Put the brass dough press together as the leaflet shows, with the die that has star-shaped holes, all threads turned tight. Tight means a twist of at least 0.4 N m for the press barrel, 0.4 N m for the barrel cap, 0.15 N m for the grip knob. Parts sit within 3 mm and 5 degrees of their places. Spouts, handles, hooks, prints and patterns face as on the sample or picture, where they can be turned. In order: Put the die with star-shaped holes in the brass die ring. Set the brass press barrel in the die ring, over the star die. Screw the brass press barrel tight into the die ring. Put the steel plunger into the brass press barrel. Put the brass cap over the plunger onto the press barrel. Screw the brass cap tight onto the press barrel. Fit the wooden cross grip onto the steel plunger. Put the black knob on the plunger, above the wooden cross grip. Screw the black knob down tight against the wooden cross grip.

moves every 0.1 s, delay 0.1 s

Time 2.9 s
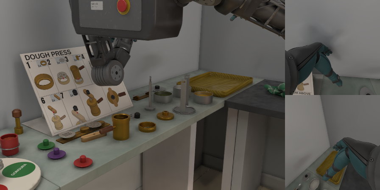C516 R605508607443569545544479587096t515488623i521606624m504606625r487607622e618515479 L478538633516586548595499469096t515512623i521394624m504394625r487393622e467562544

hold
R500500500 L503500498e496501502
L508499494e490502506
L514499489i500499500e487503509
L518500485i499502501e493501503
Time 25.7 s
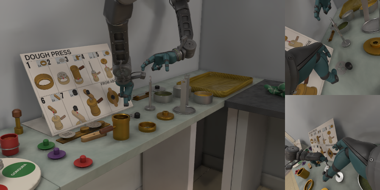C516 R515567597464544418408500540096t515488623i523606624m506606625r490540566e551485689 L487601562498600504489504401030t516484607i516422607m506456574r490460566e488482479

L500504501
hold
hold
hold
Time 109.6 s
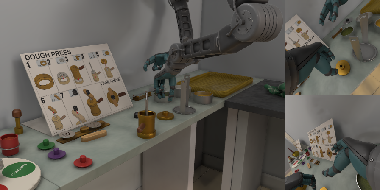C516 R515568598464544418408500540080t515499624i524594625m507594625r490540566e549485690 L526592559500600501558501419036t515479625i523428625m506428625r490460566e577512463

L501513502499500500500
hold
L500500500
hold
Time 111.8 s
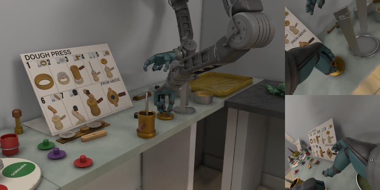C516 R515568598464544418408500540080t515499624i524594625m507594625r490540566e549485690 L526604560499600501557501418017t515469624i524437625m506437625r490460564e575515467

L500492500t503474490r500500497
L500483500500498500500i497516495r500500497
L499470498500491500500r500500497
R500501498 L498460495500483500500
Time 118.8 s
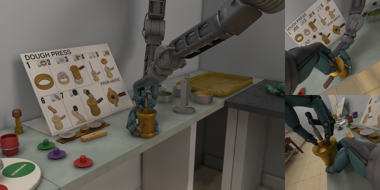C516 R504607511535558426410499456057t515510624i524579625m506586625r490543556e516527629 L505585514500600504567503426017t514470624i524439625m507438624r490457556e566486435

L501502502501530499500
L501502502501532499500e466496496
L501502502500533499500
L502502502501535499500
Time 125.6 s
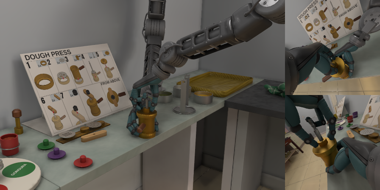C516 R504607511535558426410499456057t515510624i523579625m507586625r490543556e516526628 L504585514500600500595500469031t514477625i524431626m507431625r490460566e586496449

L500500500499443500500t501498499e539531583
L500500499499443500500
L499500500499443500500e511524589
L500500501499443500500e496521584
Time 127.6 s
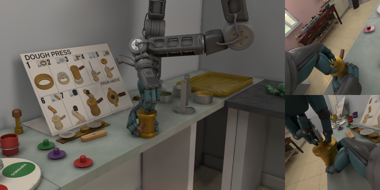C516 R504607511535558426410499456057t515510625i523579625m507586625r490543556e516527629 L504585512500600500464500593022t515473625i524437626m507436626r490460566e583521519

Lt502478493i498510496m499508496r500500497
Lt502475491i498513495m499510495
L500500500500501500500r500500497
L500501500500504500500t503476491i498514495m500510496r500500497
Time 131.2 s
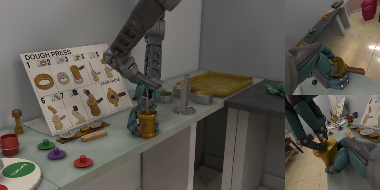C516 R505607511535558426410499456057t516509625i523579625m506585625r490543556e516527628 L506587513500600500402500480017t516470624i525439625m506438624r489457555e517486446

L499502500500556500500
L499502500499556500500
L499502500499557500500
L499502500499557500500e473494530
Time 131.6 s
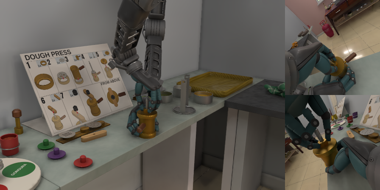C516 R504607511535558426410499456057t516510624i523579625m506585625r490543556e516527628 L506587512500600500417500556017t516470624i525439625m506438624r489457555e503486458

L499502499500554500500
L499502500500545500500
L500502500499533500500
L500502499499517500500
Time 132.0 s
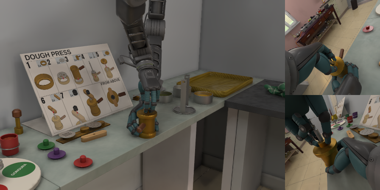C516 R504607511535558426410499456057t516510624i523579625m506585625r490543556e516527628 L506587512500600501472499596017t516470624i525439625m506438624r489457555e494484468

Rt502527496i499493499m500485497 L499502499500506500500
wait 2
L500500500
hold
R500500499 L500500499
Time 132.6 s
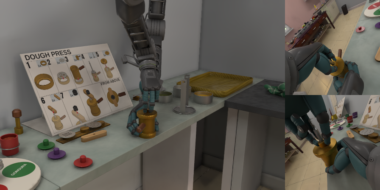C516 R504607511535558426410499456057t516509624i523579625m506585625r490543556e516527629 L506587512500600500481500598017t516470624i525439625m506438625r489457555e492483471

hold
Lt500480494i497512496m500507498
Lt500492498i499504499m500503499
Lt500501500i500499500m500499500
Lt500503500i500497500m500497500
Lt500504500i500495500m500495500
Lt499504500i499493500m500494500r500502504
Li499495500r500501505
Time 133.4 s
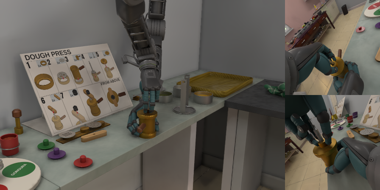C516 R505607511535558426410499456057t515509624i523579625m506585625r490543556e516527628 L507587512500600500481500598025t516474624i525434626m506434625r489457556e492483470

Lt499501500i499498500r501501505
L500500500500499500500m500500501r501501506
L500500500500491500500
L500500500500480500500r500501504
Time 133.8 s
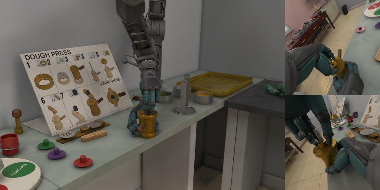C516 R505607511535558426410499456057t515509624i523579625m506585625r490543556e516527628 L507587512500600500480500598030t515476624i524431626m506431625r490459563e492483470

L499500500500466500500
L500500500500454500500
L500499500500449500500
L500499500500448500500
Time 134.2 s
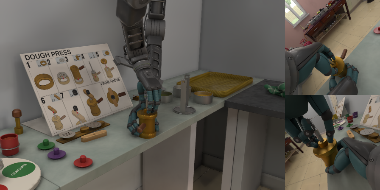C516 R505607511535558426410499456057t515509624i523579625m506585625r490543556e516527628 L507587513500600500433500574030t515476624i524431626m506431626r490460566e499486462

L499500500500448500500
Rt501527496m501484497 L499500500500448500500e527501473
L500500500500448501500
L499500500500448501500
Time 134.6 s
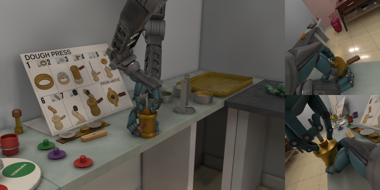C516 R505607511535558426410499456057t515509624i523579625m507585625r490543556e516527628 L506587513500600500400500508030t515476624i524431626m506431626r490460566e511487451

L500500500501448501500
L500500500501448501500e537495473
L500500500500448501500
L499500500500450500500
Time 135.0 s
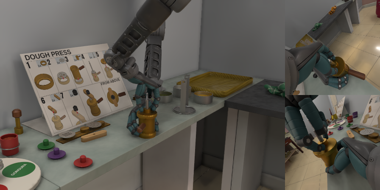C516 R504607511535558426410499456057t515510624i523579625m507585625r490543556e516527628 L506586513500600500416500445030t515476624i524431626m506431626r490460566e523486443

L500500500501458500500
L500500500501469501500
L500500501500482501500
hold
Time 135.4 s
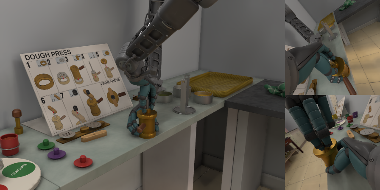C516 R504607511535558426410499456057t515510624i523579625m507585625r490543556e516527629 L506586513500600500463500407030t515476624i524431626m506431626r490460566e536484436

hold
hold
L501500499t500496500i500505500m500505500
L502500498m500506500
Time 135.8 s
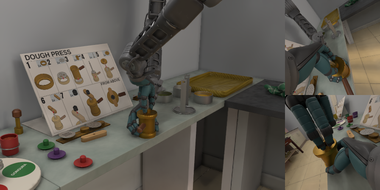C516 R504607511535558426410499456057t515510624i523579625m507585625r490543556e516527629 L506586514500600500468500405030t515476624i524431626m506431626r490460566e538484435

Lt500496500i500506500m500506500
L501500500t501500500i500501500m500501500
Lt501493498i499503499m500503498r500500499
Lt502485496i499506498m500506497r500500497
Lt501486496
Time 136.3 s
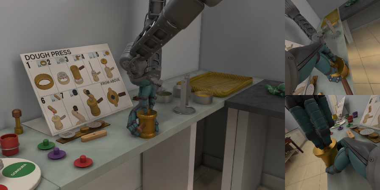C516 R504607511535558426410499456057t515510624i523579625m507585625r490543556e516527629 L506586513500600500468500405021t515473624i524437625m506437625r490460566e538484435

Lt502486496r500500497
Rt503527496m499485497 L500501501500503500500t502484495i499506498m499507497r500500497
L501502501500507500500t502481494i499507497m499508496
L501502501500515500500t502479493i499508497m499509496r500500497e486502506
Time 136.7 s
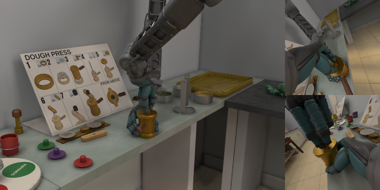C516 R504607511535558426410499456057t515510624i523579625m507585625r490543556e516527629 L506587513500600500466500406018t515472624i523438625m506438624r490460561e537484435

L500502501500524500500t502477492i499509497m500509496
L500502501500536500500r500499497
L501502501500547499500i498511497m500508497
L501502500500552499500t498478492m500507497r500499498e458507525
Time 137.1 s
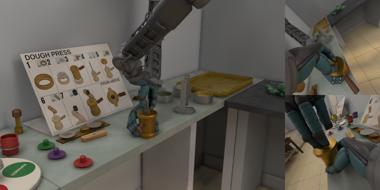C516 R504607511535558426410499456057t516510624i523579625m506585625r490543556e516526628 L506587513499600500439499421017t518471623i524438625m506440624r490459558e530485438

L501502499500551499500
L501502498500540499500t492479493i498512496m501505498r500499499
L501502498499528499500t489480493i498513495r500498499
L501501497499521500500t486481493i499514495
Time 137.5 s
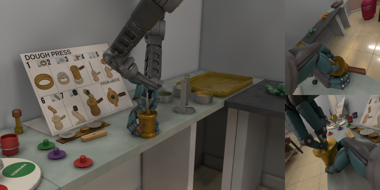C516 R504607511535558426410499457057t517509625i523579625m506585625r490543556e516527628 L506587514500600501403500475014t525468623i523436625m505442623r490458556e516487447

Rt500528495 L501501497499519500500
R500500499500500500500 L500500500500497500500t483481493m501503498
hold
hold
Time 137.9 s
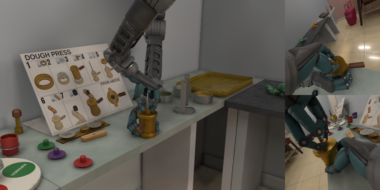C516 R505607511533558425409498458057t517509625i523579625m506584625r490543556e517527628 L506587514500600501401500487015t524469623i524436625m505442623r490457555e514488449

L500500500
Rt499528496
Lt494486496i498510497m501503499
Rt498527496 Lt496495499i499503499m500501500
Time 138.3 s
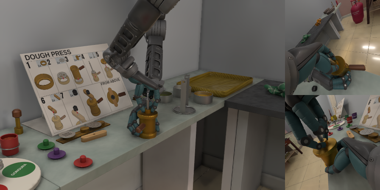C516 R505607511533558425409498458057t517509625i523579625m506584625r490543556e517527628 L506587513500600501401500486015t523469623i524436625m505441623r490457555e514488449

Lt500501500i500499500m500499500
Lt499503500i500497500m500496500
Lt499505500i500496500m500494500
R500500500 Lt495518500i500484500m500478501r500502504
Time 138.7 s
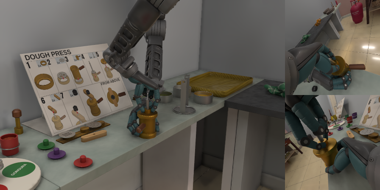C516 R505607511534558426410498457057t515509625i523579625m506585625r490543556e517527628 L506587513500600501401500486020t524471623i524433625m505439623r490457555e514488449

L500500500t493529500i500474500m501469501r500503506
Rt500528495m501484497 Lt494526501i500476500m501472501r500502507
Lt496515500r500501506
hold
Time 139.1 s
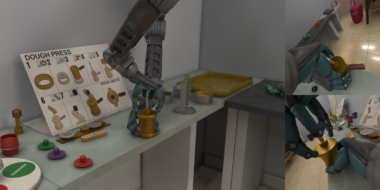C516 R505607511534558426410498457057t515510624i523579625m507585625r490543556e517527628 L506587513500600501401500487079t517500625i524406626m506407625r490459562e514488449

Lt499501500m500499500r500500502
L500498500t499500500r500500501
L500497500r500500501
L500497500498498500500
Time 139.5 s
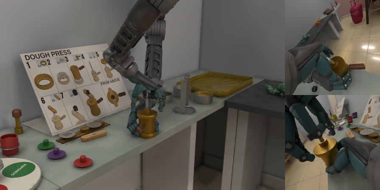C516 R505607511534558426410499457057t515510624i523579625m507585625r490543556e516527628 L506587513500600501401500487083t515503624i524404626m506404625r490460565e514488449

L500498500497496499500
Rt500526496m500484497 L500498501496494499500
L500499501494493499500
L500499501492491498500
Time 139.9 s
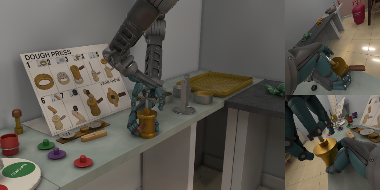C516 R505607511534558426410499457057t515510624i523579625m507585625r490543556e516527628 L506586513501600497402500482083t515502624i524404626m506404625r490460566e514488449

L499499501491489497500
L499499500490487497500
L499499501490486496500
L499499501489485495500
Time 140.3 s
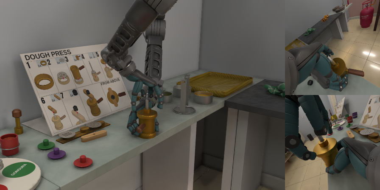C516 R505607511534558426410499457057t515510624i523579625m507585625r490543556e516527628 L506585513506599485406500467083t515502624i524404626m506404625r490460566e513489451

L499500501489486495500e494502507
L499501500491487495500
L498501500492488495500
L499501500493489495500
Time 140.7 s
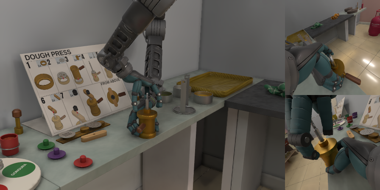C516 R505607511534558426410499457057t515510624i523579625m507585625r490543556e516526628 L506585513518594472415501447083t515502624i524404626m506404625r490460566e511491454

L499501501494491496500
L500501500496494497500
L500501500497496498500
L500503500
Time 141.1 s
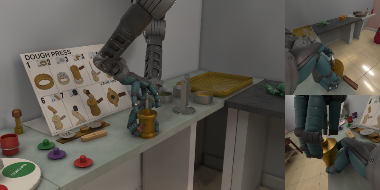C516 R505607511534558426410499457057t515510624i523579625m507585625r490543556e516527628 L506586513527591467422501437083t515502624i524404626m506404625r490460566e510492455

L500506500
L500509500
L500511500
L500510500
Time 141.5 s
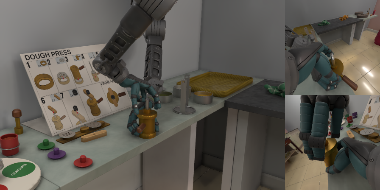C516 R505607511534558426410499457057t515510624i523579625m507585625r490543556e516527628 L506588513528590467423501437083t515502624i524404626m506404625r490460566e510493456

L500508500
hold
hold
hold
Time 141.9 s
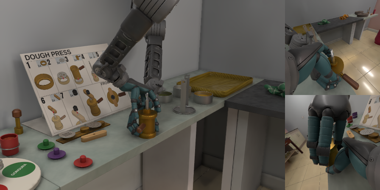C516 R505607511534558426410499457057t515510624i523579625m507585625r490543556e516527628 L506591513528590467423501437083t515502624i524404626m506404625r490460566e510494458

Rt503538491i499486498m499478495 Lt500495500i499504500m500505500
Rt504545487i499482497m499474493
Rt504548485i498480496m499472492 Lt500495500i500504500m500505500
Ri498480496 Lt500495500i500504500m500505500
Rm499471492 Lt499500500i500504500m500505500
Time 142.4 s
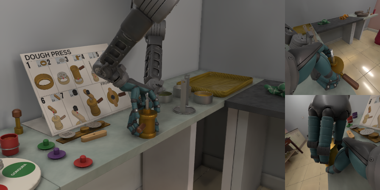C516 R505607511534558426410499457056t515511624i523579625m507585625r490543556e516527628 L506591513528590467423500437074t515498624i524408626m506409625r490460566e510494458

Lt500501500i500504500m500505500
Li500505500m500505500
Li500505500m501500500
Li500505500m500499500
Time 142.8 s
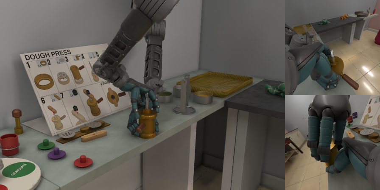C516 R505607511534558426410498457056t515511624i523579625m507585625r490543556e516527628 L506591513528590467423501437070t515499624i524414625m506414625r490460566e510494458

Lt500490501i500503500m500505500
Lt501471498i499511499m499514497r500500497
Lt503455492i498520497m499521495
Lt503452490i498523497m500523494r500500497
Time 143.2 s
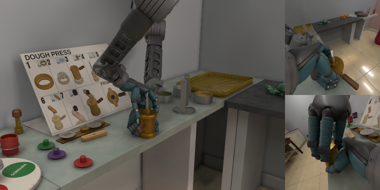C516 R505607511534558426410498457056t515511624i523579625m507585625r490543556e516527628 L506591513528590467423500437065t515495625i524416625m506415625r490460564e510494458

Lt503452489i498525496m500524494r500500497
L500502500
L501505500i498524496r500500497
L501506501500501500500r500499497
